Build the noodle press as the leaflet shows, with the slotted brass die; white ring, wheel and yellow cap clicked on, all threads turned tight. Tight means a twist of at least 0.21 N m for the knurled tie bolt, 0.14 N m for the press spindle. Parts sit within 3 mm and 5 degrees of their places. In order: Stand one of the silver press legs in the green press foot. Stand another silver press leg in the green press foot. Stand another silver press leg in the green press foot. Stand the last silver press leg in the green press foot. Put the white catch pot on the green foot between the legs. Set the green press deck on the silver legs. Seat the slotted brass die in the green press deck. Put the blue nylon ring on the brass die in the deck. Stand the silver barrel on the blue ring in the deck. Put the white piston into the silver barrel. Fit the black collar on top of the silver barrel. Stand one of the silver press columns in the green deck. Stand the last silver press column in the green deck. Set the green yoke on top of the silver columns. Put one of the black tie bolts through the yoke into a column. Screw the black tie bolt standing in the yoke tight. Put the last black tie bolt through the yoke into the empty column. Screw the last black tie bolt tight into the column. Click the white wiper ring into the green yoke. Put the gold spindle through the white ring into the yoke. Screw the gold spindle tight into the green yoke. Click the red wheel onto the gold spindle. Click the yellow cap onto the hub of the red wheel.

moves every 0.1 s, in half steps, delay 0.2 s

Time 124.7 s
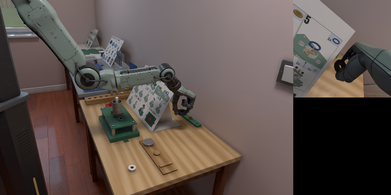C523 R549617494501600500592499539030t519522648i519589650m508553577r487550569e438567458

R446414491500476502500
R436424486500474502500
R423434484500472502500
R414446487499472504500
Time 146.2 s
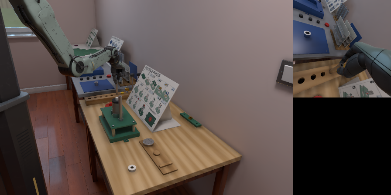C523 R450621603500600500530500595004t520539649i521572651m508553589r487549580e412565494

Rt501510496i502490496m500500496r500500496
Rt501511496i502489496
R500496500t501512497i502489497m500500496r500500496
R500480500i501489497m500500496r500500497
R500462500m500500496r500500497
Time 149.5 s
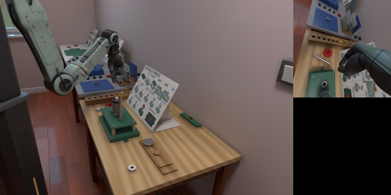C523 R453600541507597478515521597004t519540649i521573650m508552587r487548577e402577462

R445566528507492463500
R447568527507492465500
R453572524509492464500
R462580519509492462500
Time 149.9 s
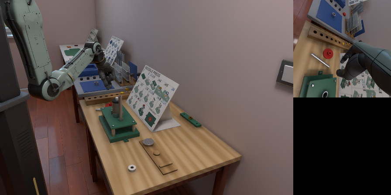C523 R443613548533593483513514598016t519532649i520580650m508553589r487548580e393578450

R472584514509492464500
R481584507510494466500
R486582502508496469500
R492572501507496475500
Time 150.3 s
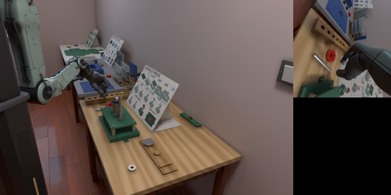C523 R436630552558581489511505599016t519532649i520581650m508553589r487548580e391578442

R496554501504496485500
R498530500
R498512500502498498500
R500504500
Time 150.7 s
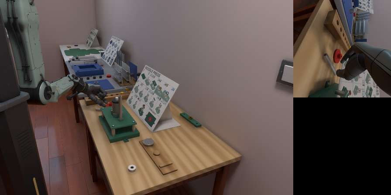C523 R435643552570571493509501600016t519532649i520581650m508553589r487548580e391578443

hold
hold
R497516496500500502500
R493532495
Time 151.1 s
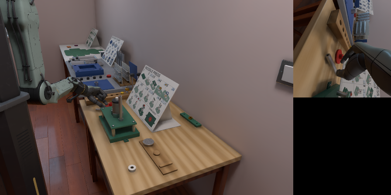C523 R435644553571570494509500600016t519532649i520581650m508553589r487548580e391578442

R496536497
R498532498
R500520500
hold
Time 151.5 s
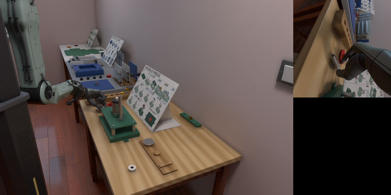C523 R435651552570571494509500600016t519532649i520581650m508553589r487548580e391578444

hold
R500500498
Rt500503500i500498500
Rt500506500i500495500
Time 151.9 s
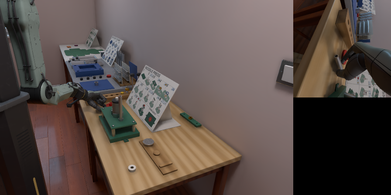C523 R435652552570571494509500600016t519532649i520581650m508553589r487548580e391578444

Ri500494500
Rt500505500i501494500
Rt500504500i501494500
Rt500504500i501494500
R500502500t500505500i501493500
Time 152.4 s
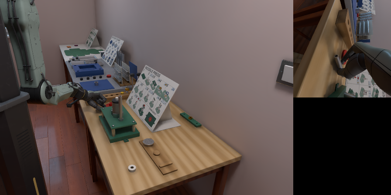C523 R435652552570571494509500600006t520538649i521575651m508553589r487548580e391578444

Rt500502499i501496499
Rt500506498i501493497m500500498r500500498
Rt501509497i502490496m500499496r500500496
R500500500
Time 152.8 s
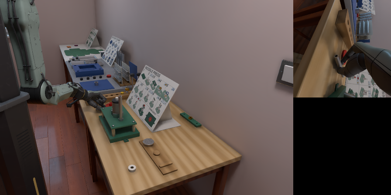C523 R434652552570571494509499600004t519540649i521572651m508553589r487548579e391578444

R500490498i502490497m500500496r500500496
R500478498t501507498i501491498m500500496r500500497
R500470500t500505499i500494499m500500496r500500497
R500470502t500504499i500495499m500500496r500501497
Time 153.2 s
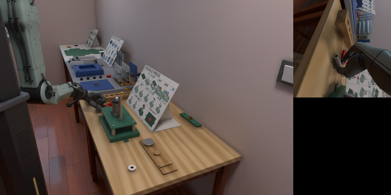C523 R434651552570571494509500600002t520541649i522571650m508552584r487548574e391578443

R500478502m500501498
R500488500t501506498r500501499
R500494500t501507498i501494498r500501500
Ri501493497m500500499r500501499
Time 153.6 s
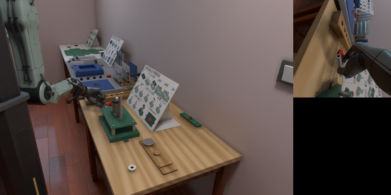C523 R434645552570571494509500600003t519540649i521571651m508553580r487549571e391578442

Rt501508498i501491497m500501498r500501498
Rt501509498m500501497
Rm500501497r500501498
hold
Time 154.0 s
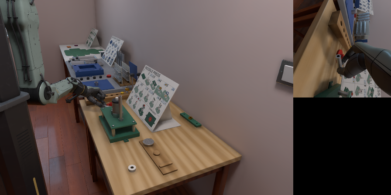C523 R434645552570571494509500600003t520540648i521571650m508554579r487551570e391578442

R500498500i501490497
R496488503501506504500
R491476505501512510500
R485462508504518516500
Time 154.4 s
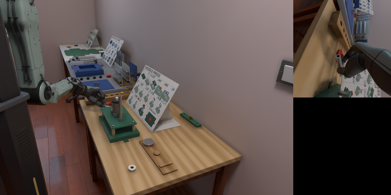C523 R434644552569572493510500599003t520540649i521571650m509554576r487551568e391578442

R481452509507524519500
R477446509509526523500
R477446509511528523500
R477446509511528521500
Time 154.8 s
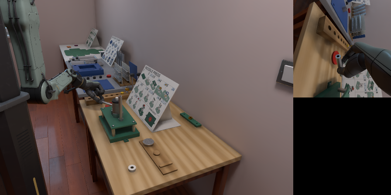C523 R429635553556582487527497596003t520540649i521571650m509554576r487552568e391579445

R477444509513528520500
R477444509513528520500
R477446509515528520500
R477446509517528518500
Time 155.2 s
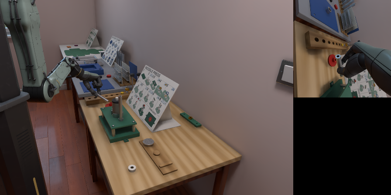C523 R424623555539591486547493588003t520540649i521571650m509554576r487552568e391579449

R477446507517528518500
R476446505517526518500
R476446505516526516500
R477448507518526514500
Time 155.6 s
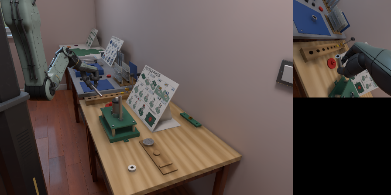C523 R418611557524597492565490575003t520540649i521571650m509554576r487552568e391578452

R479452507518522512500
R484464504513518508500
R488474502509512505500
R494486501504506503500
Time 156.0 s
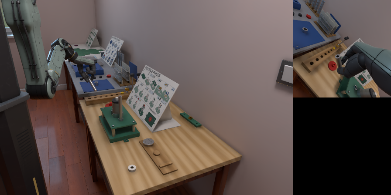C523 R413602559515599501577488563003t520540649i521571650m509554576r487552568e391578455

hold
hold
hold
B500500498
B500500495
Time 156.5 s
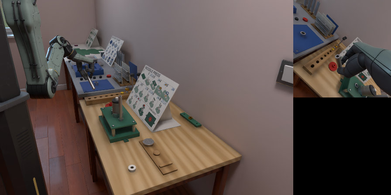C523 R412599559513599503580487559003t520540649i521571650m509554576r487552568e391578456

B500500491
B500500487
B500500483
B500500480
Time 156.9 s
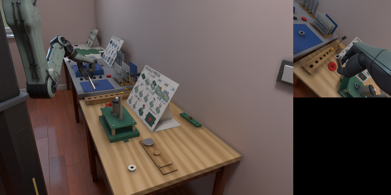C523 R414600558513599503581487557003t520540649i521571650m509554576r487552568e391578456

R502500500 B500500477
Rt502510497i501491497m500500499r500500499 B500500473
B500500469
B500500466
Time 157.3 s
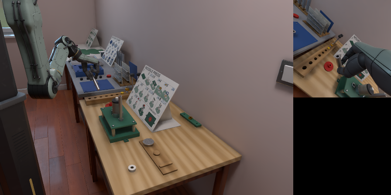C523 R423600556513599502584487552003t520540649i521571650m509554576r487552568e393578455

B500500463
B500500460
B500500457
B500500454
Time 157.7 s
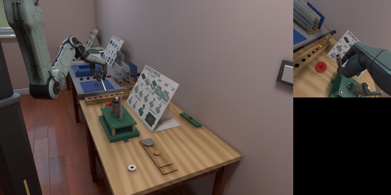C523 R437600551513599501590488543003t520541649i521571650m509554576r487551567e396578454

B500500452
B500500449
B500500446
B500500444
